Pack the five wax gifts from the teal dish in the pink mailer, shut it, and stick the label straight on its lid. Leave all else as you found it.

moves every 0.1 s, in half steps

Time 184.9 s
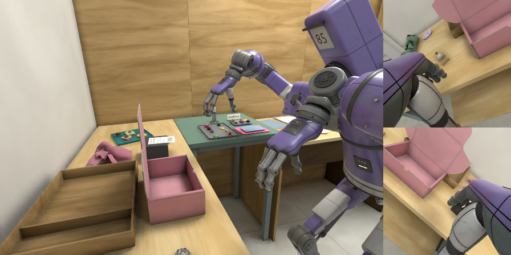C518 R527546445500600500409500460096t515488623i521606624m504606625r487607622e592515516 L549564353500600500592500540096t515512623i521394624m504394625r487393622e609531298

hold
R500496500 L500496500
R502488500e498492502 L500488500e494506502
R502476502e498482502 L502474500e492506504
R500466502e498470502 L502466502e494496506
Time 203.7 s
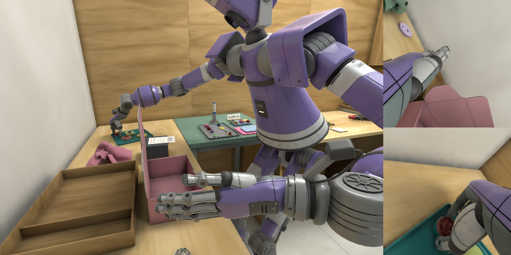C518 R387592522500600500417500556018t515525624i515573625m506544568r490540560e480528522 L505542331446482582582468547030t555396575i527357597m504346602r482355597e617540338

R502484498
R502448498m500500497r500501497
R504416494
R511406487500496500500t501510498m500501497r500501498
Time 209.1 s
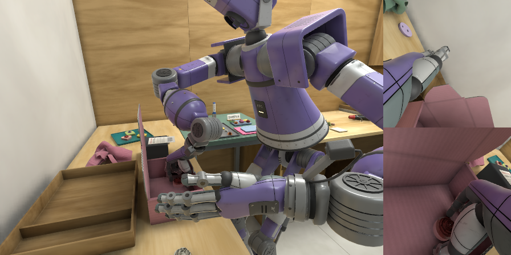C518 R485592394500600500418500557036t515512624i515582625m506543572r490540563e474516440 L505542331446482582582468547030t555396575i527357597m504346602r482355597e617540338

R500430500t500502500i500499500m500501503
R498408500t501508500i501493500m500501500r500500501
R498408502500498500500t500503500i500496500m500500501r500500501e486432507
R491412519500492500500t500504500i500496500m500499500r500501500e483410517
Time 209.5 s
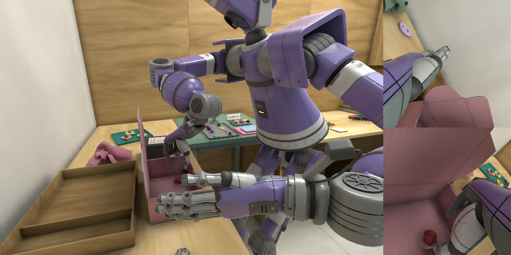C518 R485574395500600500417500556029t515516624i515577625m506544574r490540566e471506441 L505542331446482582582468547030t555396575i527357597m504346602r482355597e617540338

R479424543500486500500t500499500i500501500m500500501r500500501e478398539
R466450574500480500500e468418574
R456476596502476498500e464446600
R450492603502478498500t500499500e467466616
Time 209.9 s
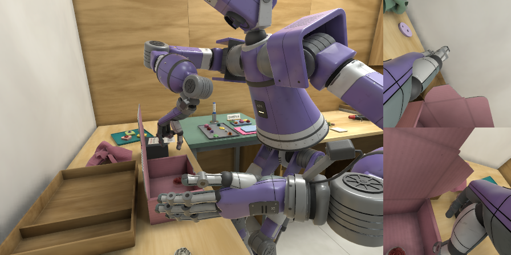C518 R478565410500600500410500543030t515516624i515578625m506544575r490540567e465490455 L505542331446482582582468547030t555396575i527357597m504346602r482355597e617540338

R446496601500480500500
R436498598500482500500
R431500590500486500500
R419498583500490500500
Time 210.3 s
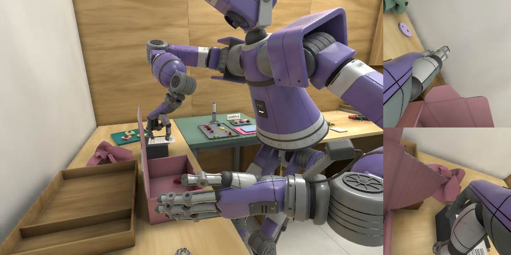C518 R464564430500600499405501532031t515515624i515578625m506544575r490540567e461486482 L505542331446482582582468547030t555396575i527357597m504346602r482355597e617540338

R415500577502494500500
R411500579
R413502579
R417504579
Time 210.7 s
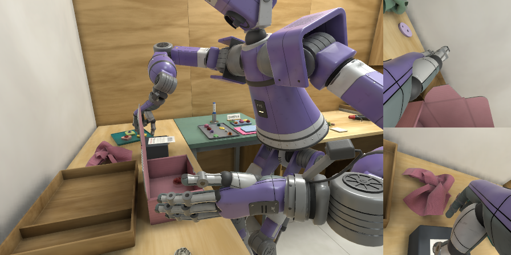C518 R446565446501600500405501531031t515515624i515578625m506544575r490540567e466487505 L505542331446482582582468547030t555396575i527357597m504346602r482355597e617540338

R421506583e538526596
R427508588e541528585
R430510590e543526577
R432512594500502502500e546518573
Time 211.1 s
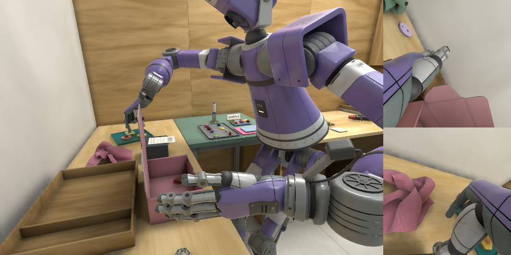C518 R431566464501600500405501531031t515515624i515578625m506544575r490540567e474492523 L505542331446482582582468547030t555396575i527357597m504346602r482355597e617540338

R436512594
R438512594
R436512596
R438514598
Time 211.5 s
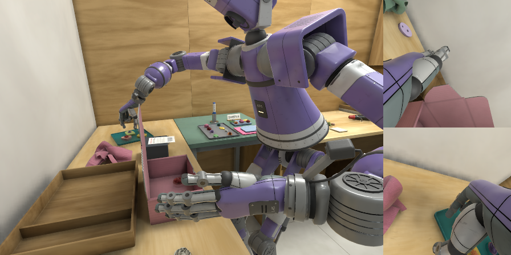C518 R418569484500600500405500531031t515515624i515578625m506544575r490540567e482495534 L505542331446482582582468547030t555396575i527357597m504346602r482355597e617540337

R438514598500502500500
R440514595
R440516593
R449536579
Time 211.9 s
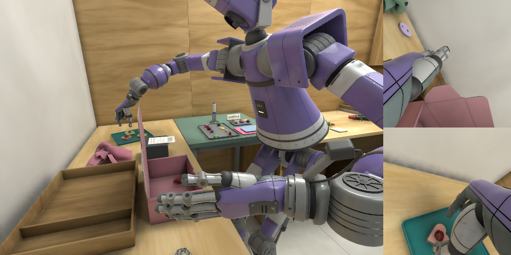C518 R406572503501600500405501532031t515515624i515578625m506544575r490540567e486498538 L505542331446482582582468547030t555396575i527357597m504346602r482355597e617540337

R463558556
R480550531500502502500
R493522510
hold
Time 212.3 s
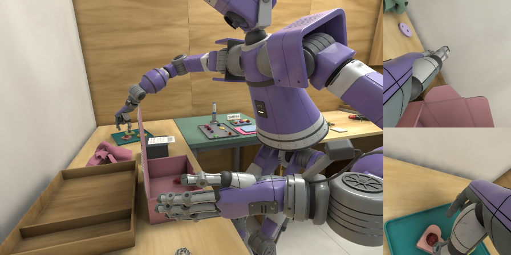C518 R402580509500600500406500533031t515515624i515578625m506544575r490540567e485500536 L505542331446482582582468547030t555396575i527357597m504346602r482355597e617540337

hold
hold
hold
R500518500t500495500i500505500
R500534500t500491500i500509500
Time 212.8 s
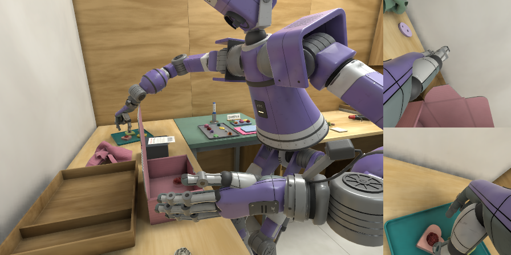C518 R402581509500600500406500533032t515514624i515579625m506544575r490540567e484500536 L505542331446482582582468547030t555396575i527357597m504346602r482355597e617540338

R500544500
R500542498
R500540500
R500534500
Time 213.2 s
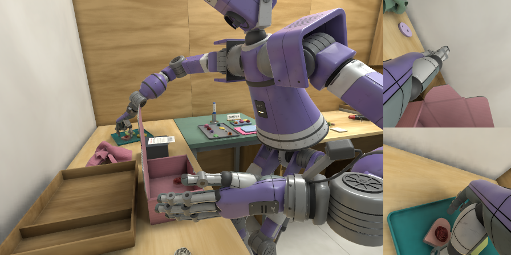C518 R402590509500600500406500533044t515507624i515587625m506544575r490540567e482503533 L505542331446482582582468547030t555396575i527357597m504346602r482355597e617540337

R500522502
hold
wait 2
Rt500504500i500496500
Rt500510500i500490500
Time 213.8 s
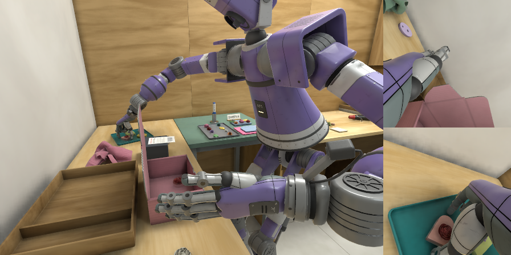C518 R402592509500600500406500533043t515507624i515586625m506544575r490540567e481504532 L505542331446482582582468547030t555396575i527357597m504346602r482355597e617540338

Rt500513500i500487500
Rt500512500i500487500
R502504500t500509500i500495500
Rt500499500i500499500
Rt501502500i501494500m500500499r500500498
Rt500506499i501490499m500500497r500500497
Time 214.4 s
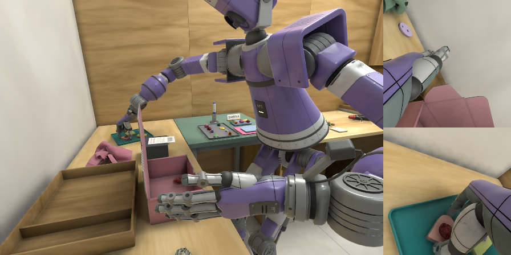C518 R402592509500600500406500533031t515515624i515578625m506544574r490540566e481503533 L505542331446482582582468547030t555396575i527357597m504346602r482355597e617540338

Rt500509499i501488499r500500497
Rt500510499m500500497r500500497
Rt500512499i501486498m500500497r500500497
Rm500500497r500500497
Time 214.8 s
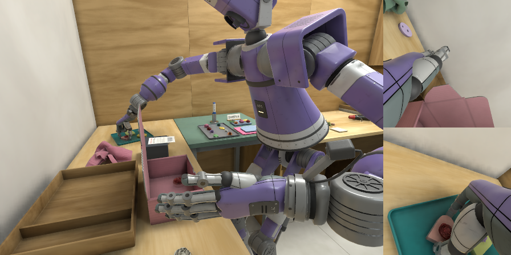C518 R402592509499600500406499533030t515516624i515577626m506544570r490540562e481504533 L505542331446482582582468547030t555396575i527357597m504346602r482355597e617540338

Rm500500497r500500497
R502498500
R502466500t501512498i502486498m500500497r500501497
R502428498
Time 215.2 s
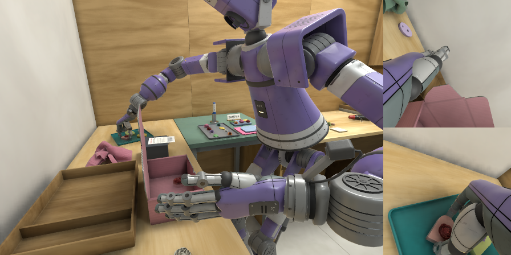C518 R402590509500600500406500533029t515516625i515576626m507544567r490540559e482503534 L505542331446482582582468547030t555396575i527357597m504346602r482355597e617540337

R507406488m500500497r500501498
R518406473
R533432446500498498500m500501498r500501499
R549454421
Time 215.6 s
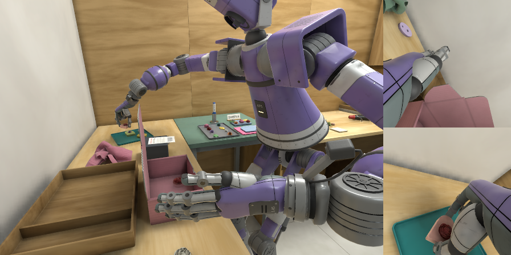C518 R406572504500600500405500533029t515516624i515576626m507544564r490542557e487499538 L505542331446482582582468547030t555396575i527357597m504346602r482355597e617540338

R560476407
R564484400e481490483
R564490402
R562488402500498500500
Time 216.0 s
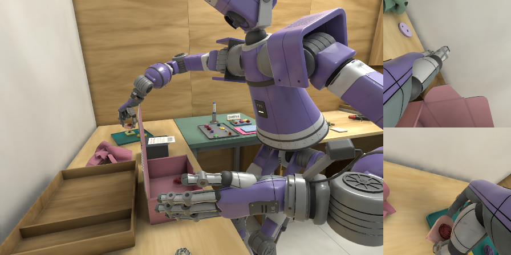C518 R418568484500600500405500532030t515516624i515576626m506545563r490542556e484498536 L505542331446482582582468547030t555396575i527357597m504346602r482355597e617540338

R564490400
R562490402e457492449
R566490400e453486443
R568490404500498498500e454488435
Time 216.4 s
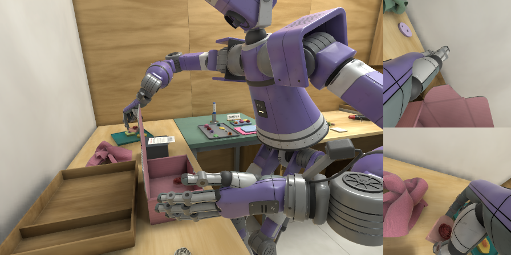C518 R431566464499600500405499532030t515516624i515576626m506545563r490542556e476496526 L505542331446482582582468547030t555396575i527357597m504346602r482355597e617540338

R572492408e454492427
R575492410
R581496415
R587496415
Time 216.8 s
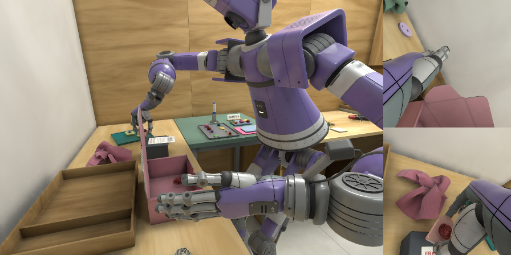C518 R447564445500600500405500531030t515516624i515576626m506545563r490542556e466496510 L505542331446482582582468547030t555396575i527357597m504346602r482355597e617540337

R589500421e468504398
R587500423e475506390
R585502417500504500500e480498373
R577504412500508498500e493480357
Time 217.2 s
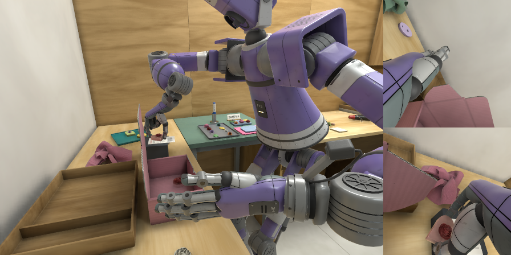C518 R465564429500600500405500532030t515516624i515576626m506545563r490542556e461497487 L505542331446482582582468547030t555396575i527357597m504346602r482355597e617540338

R568502402500512500500e505468348
R554500397500512500500e521466355
R546502393500516500500e530486366
R543502388498518500500e539506376
